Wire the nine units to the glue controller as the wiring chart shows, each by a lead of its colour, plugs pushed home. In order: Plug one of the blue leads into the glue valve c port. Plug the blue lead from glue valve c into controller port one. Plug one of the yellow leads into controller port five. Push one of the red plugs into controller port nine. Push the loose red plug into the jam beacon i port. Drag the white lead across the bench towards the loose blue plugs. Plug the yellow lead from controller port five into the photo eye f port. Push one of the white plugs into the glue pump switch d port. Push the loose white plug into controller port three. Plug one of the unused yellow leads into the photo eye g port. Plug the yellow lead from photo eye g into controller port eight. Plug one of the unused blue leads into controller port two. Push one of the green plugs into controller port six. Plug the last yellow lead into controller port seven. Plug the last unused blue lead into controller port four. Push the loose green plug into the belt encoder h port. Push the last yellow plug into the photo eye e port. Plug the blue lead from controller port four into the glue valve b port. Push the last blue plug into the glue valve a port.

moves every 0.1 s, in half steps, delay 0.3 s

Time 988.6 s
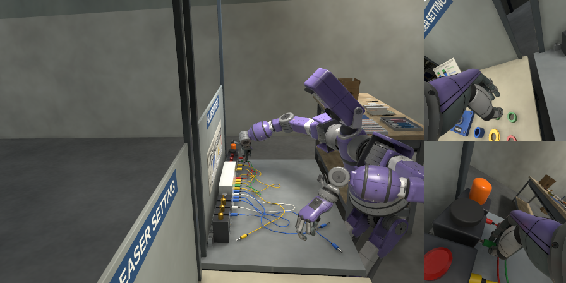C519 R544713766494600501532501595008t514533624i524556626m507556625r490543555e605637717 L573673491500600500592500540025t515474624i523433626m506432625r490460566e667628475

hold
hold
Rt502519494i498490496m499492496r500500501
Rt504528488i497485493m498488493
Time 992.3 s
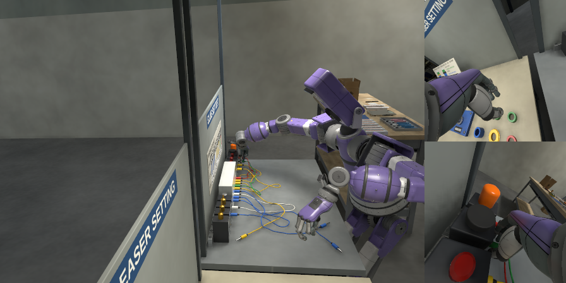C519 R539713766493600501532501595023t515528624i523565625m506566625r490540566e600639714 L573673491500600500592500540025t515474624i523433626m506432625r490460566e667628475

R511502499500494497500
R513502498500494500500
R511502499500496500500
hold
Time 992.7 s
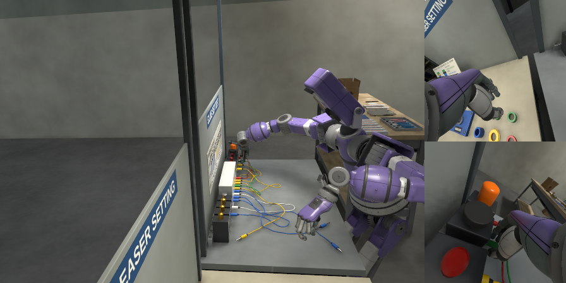C519 R540714766495600501528501596022t515528625i523565625m506565625r490540566e602639715 L573673491500600500592500540025t515474624i523433626m506432625r490460566e667628475

hold
Rt500505500i500497500m500496500
Rt500506500i500496500m500495500
Rt500506500i500496500m500495500
Rt500505500i500496500m500495500
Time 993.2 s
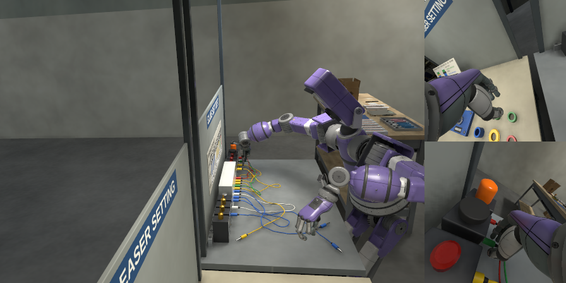C519 R542714766495600501526501597022t515528625i523565625m506565625r490540566e604638717 L573673491500600500592500540025t515474624i523433626m506432625r490460566e667628475

Rt500500499i500496500m500495500
Rt500503499i500499500m500499500
Rt501515495i499495498m500495497r500500499
Rt503527490i498490496m499491495r500500497
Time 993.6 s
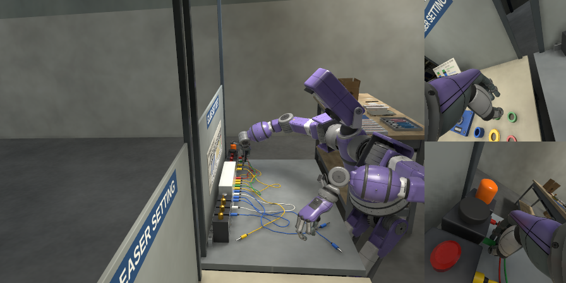C519 R542714766495600501526501597011t515534625i524561625m506559625r490540566e604638717 L573673491500600500592500540025t515474624i523433626m506432625r490460566e667628475

Rt504532486i498486494m499486493
Rr500500497
Ri498485494m499486493r500500497
hold
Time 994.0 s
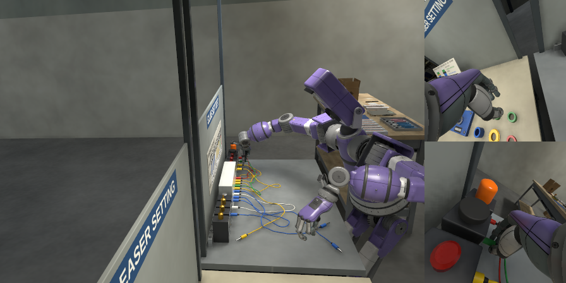C519 R542714766495600501526501597008t515536624i523559625m506558625r490540565e604638717 L573673491500600500592500540025t515474624i523433626m506432625r490460566e667628475

Rr500501497
hold
Rt504531486r500501497
hold
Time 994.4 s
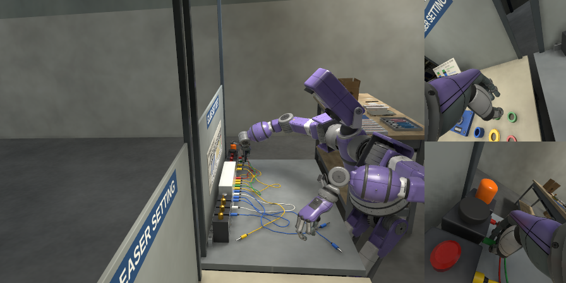C519 R542714766495600501526501597007t515536624i525559625m506558625r490540561e604638717 L573673491500600500592500540025t515474624i523433626m506432625r490460566e667628475

hold
R497500500m499485493r500501499
R494500500501500498500
R492500501
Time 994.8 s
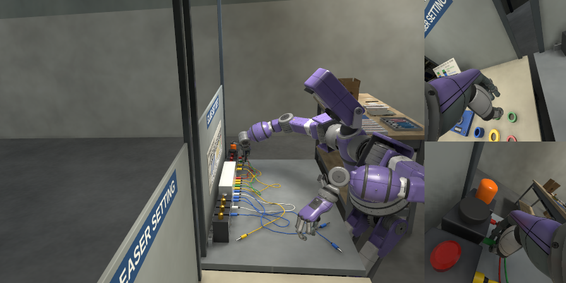C519 R542714766495600501526501597007t515537624i525559625m506558625r490541557e604638717 L573673491500600500592500540025t515474624i523433626m506432625r490460566e667628475

R490500502
R489500501
R487500500
R484500500
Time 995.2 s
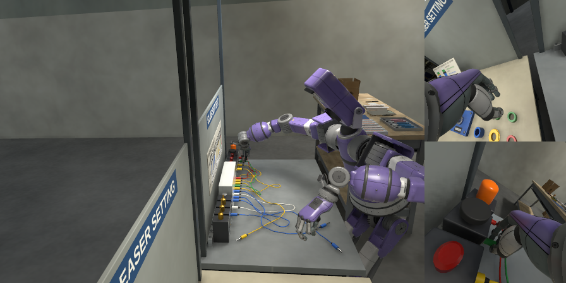C519 R542714766496600501526500597007t513536624i525559625m504558625r490542556e603638716 L573673491500600500592500540025t515474624i523433626m506432625r490460566e667628475

R483502501
R482502500
R482500500
R479500500
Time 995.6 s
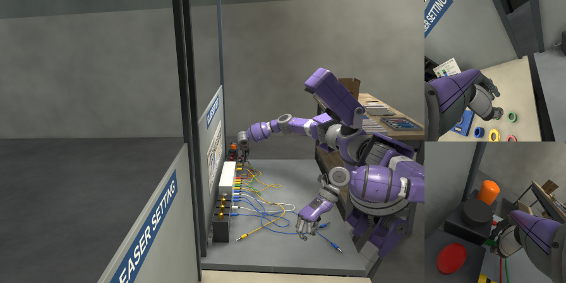C519 R541714766496600501527500596007t511536624i525558625m504558625r490542556e602639715 L574673491500600500592500540025t515474624i523433626m506432625r490460566e667628475

R477500499
R476500498
R474500496
R471502497
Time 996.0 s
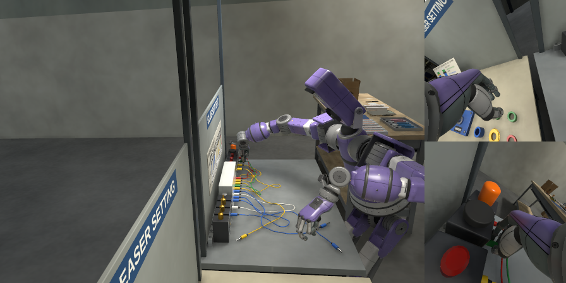C519 R540714766497600501527500596006t508536624i524558625m503558626r490542556e600639714 L574673491500600500592500540025t515474624i523433626m506432625r490460566e667628475

R470502498
R496504502500500500500
hold
hold
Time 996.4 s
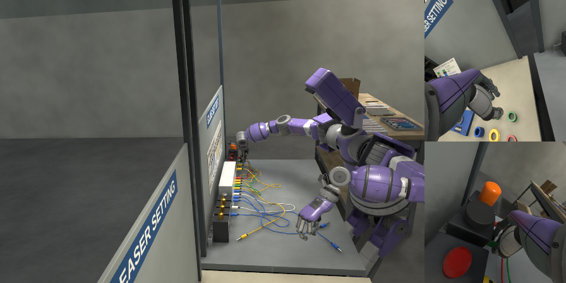C519 R540714766498600501528499596006t507537624i524557624m503558626r490542556e599640714 L574672491500600500592500540025t515474624i523433626m506432625r490460566e667628475

hold
hold
hold
R493502499
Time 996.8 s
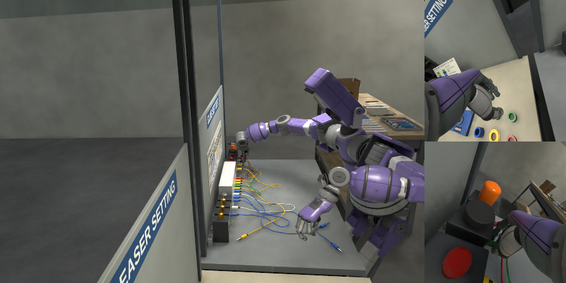C519 R540714766498600502528499596006t508536624i525557624m503558626r490542556e600640714 L574673491500600500592500540025t515474624i523433626m506432625r490460566e667628475

R500502500
R507502498
R508502499
hold
hold
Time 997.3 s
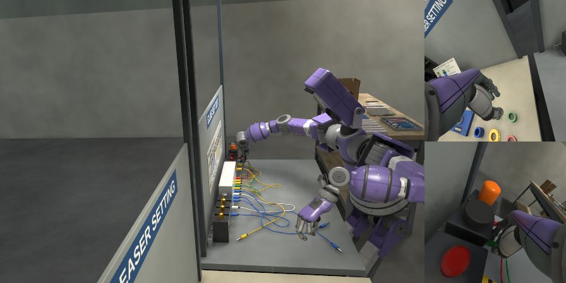C519 R541714766497600502528499596006t509536624i525557625m504558626r490542556e600639714 L573673491500600500592500540025t515474624i523433626m506432625r490460566e667628475

R506500500m501485492r500501499
R508500499t507523491i497491497m501489494r500500501
R507500501t506506497i498500499m501499497r500499505
Rt505494500i499506500m501506499r500497509
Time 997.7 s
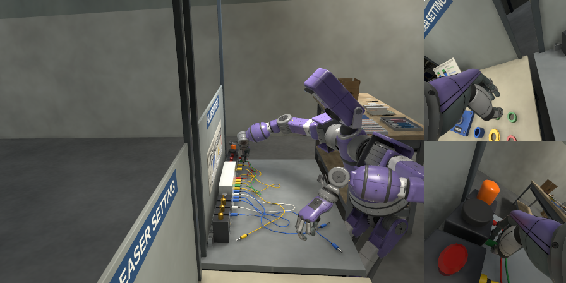C519 R541714766497600502528499596006t510536624i525558625m504558626r490542556e602639715 L573673491500600500592500540025t515474624i523433626m506432625r490460566e667628475

Rt504492501i500506501m501507500r500498508
Rt503492501i500506501m501506501
R503502500t501496500i500502500
R507502498t500499500m501500500
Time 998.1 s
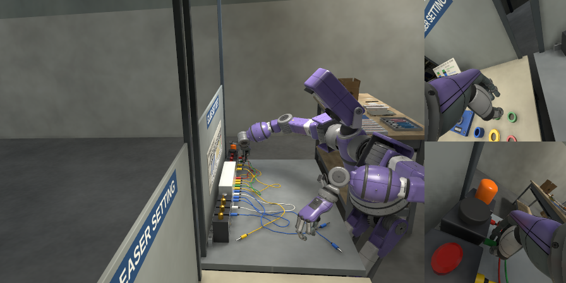C519 R542714766497600501528499596013t514533624i524561625m505561624r490540563e603639716 L573673491500600500592500540025t515474624i523433626m506432625r490460566e667628475

R511500499t500501500m500499500
R513500498
R513500498
R513500498
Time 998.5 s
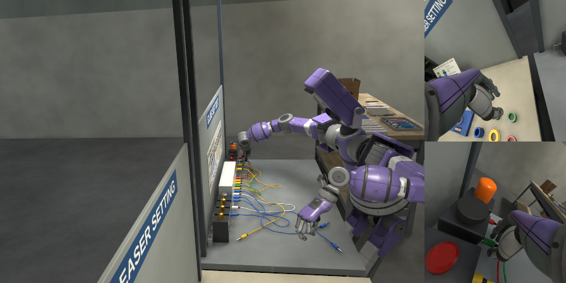C519 R544714766497600502528499596022t515528624i524565625m507565625r490540566e604638716 L573673491500600500592500540025t515474624i523433626m506432625r490460566e667628475

hold
R503500500
hold
Rt500505500i500496500m500495500
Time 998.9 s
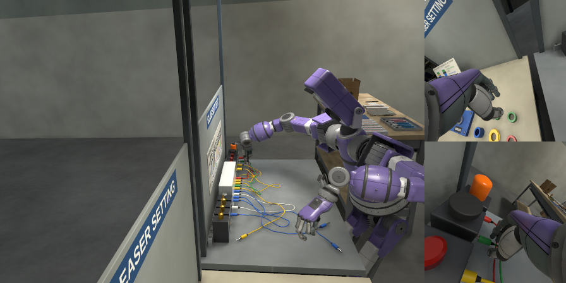C519 R546714766497600502528499596021t515528625i524565625m506565625r490540566e607637718 L573673491500600500592500540025t515474624i523433626m506432625r490460566e667628475

hold
Rt500505500i500496500m500495500
Rt500505500i500496500m500495500
Rt500505500i500496500m500495500
Rt500505500i500496500m500495500
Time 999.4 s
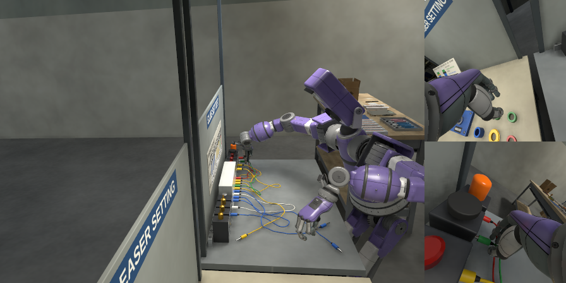C519 R546714766497600501528499596013t515533625i524561625m506560625r490540566e607637718 L573673491500600500592500540025t515474624i523433626m506432625r490460566e667628475

Ri500496500m500495500
Rt500500499i499500500m500494499
Rm500493499
Rm500493499
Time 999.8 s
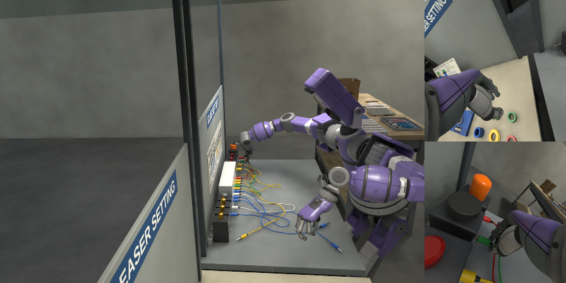C519 R546714766497600501528499596005t515536625i524557625m506556626r490540566e607637718 L573673491500600500592500540025t515474624i523433626m506432625r490460566e667628475

Rt500506498i500498499m500497498
Rt501515496i499494498m499495496r500500498
Rt501518495i499493498m499494496r500500497
Rm499493496r500500497
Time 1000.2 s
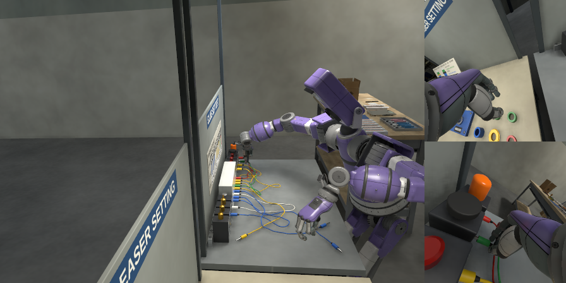C519 R546714766498600501528499596005t515534625i523557625m507551626r490540566e607637718 L573673491500600500592500540025t515474624i523433626m506432625r490460566e667628475

Rr500500497
Rm499492496r500500497
Rr500500497
Rr500501497
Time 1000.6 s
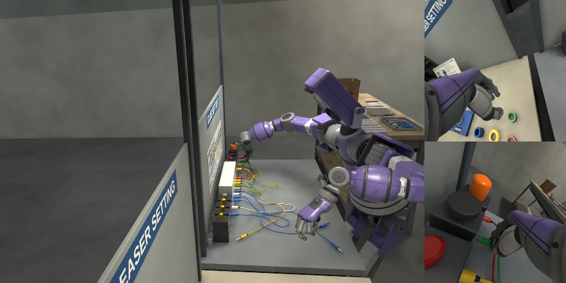C519 R546714766497600501528499596001t515537624i523555625m507552626r490540563e607637718 L573673491500600500592500540025t515474624i523433626m506432625r490460566e667628475

Rr500501497
hold
Rr500501498
hold
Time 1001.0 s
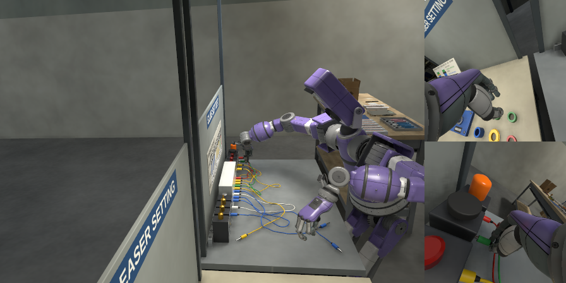C519 R546714766497600501528499596001t515538624i523555625m507553626r490541559e607637718 L573673491500600500592500540025t515474624i523433626m506432625r490460566e667628475

Rr500501499
Ri499494498r500501499
hold
R497500500m499491496
R492500501
R489500501t502517494
R487500500499498502500t502520492i499492497m499489494
R483502498t503523490i498491496m498488493
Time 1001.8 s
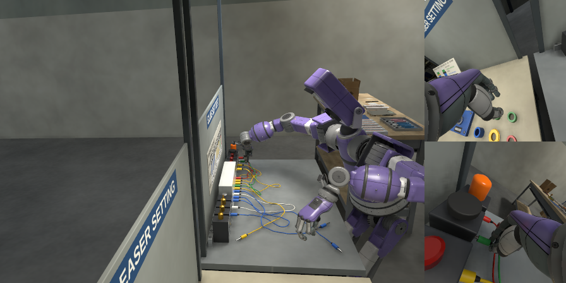C519 R546714766498600501528499596001t515538624i523555625m507552626r490543556e607637718 L573673491500600500592500540025t515474624i523433626m506432625r490460566e667628475

R477502499500498503500t503526489i498489496m498487493
R474500499t504528487i498488495m498485492
R473500498499496504500t506531485i498486494m501484491
R470502498
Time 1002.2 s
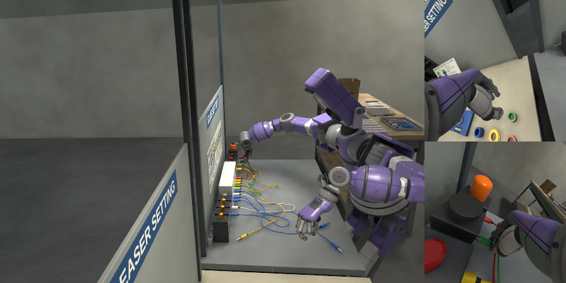C519 R546714766498600501528500596000t514538624i523555625m507552626r490543556e606638717 L574673491500600500592500540025t515474624i523433626m506432625r490460566e667628475

R467502498
R496504502500500500500
R497504497500498503500
hold
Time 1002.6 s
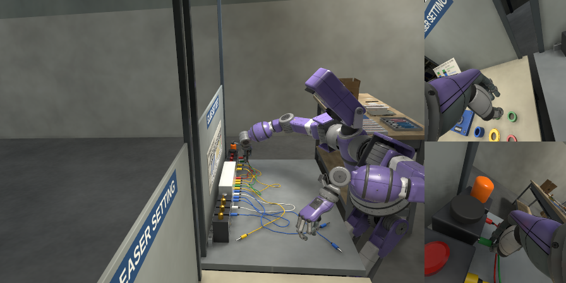C519 R545714766498600501527500596000t513538624i522555625m505550625r490543556e604638717 L574673491500600500592500540025t515474624i523433626m506432625r490460566e667628475

R490502499
hold
hold
R491502498500498503500
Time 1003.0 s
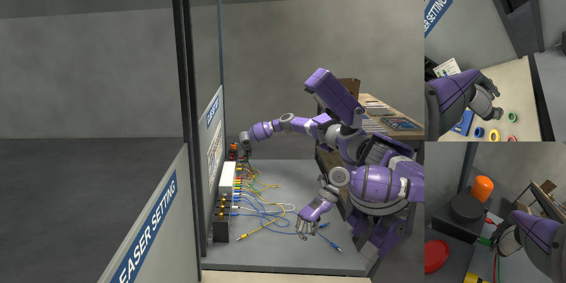C519 R545714766497600501527499596000t513538624i522554625m505551625r490543556e606638717 L574673491500600500592500540025t515474624i523433626m506432625r490460566e667628475

R500502497499496504500
R507502495
R508502497
hold
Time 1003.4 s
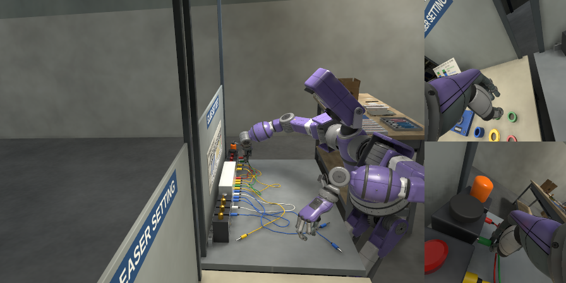C519 R545714766496600501527500596000t513538624i522554625m505551625r490543556e606638717 L574673491500600500592500540025t515474624i523433626m506432625r490460566e667628475

hold
R503502500500502500500
R503502500501510498500
R503502500501520498500
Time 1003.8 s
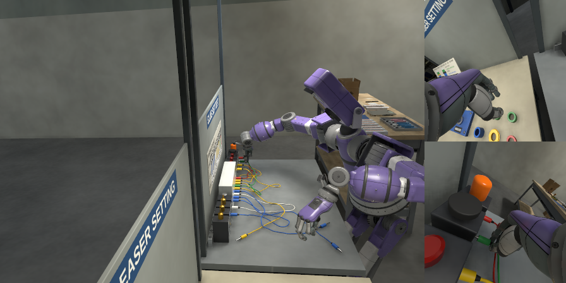C519 R546714766495600501526501597000t515539624i522554625m505550625r490543556e608637719 L573673491500600500592500540025t515474624i523433626m506432625r490460566e667628475

R503502500498524499500
R502502501498522499500
R499504502501514498500
R496502502
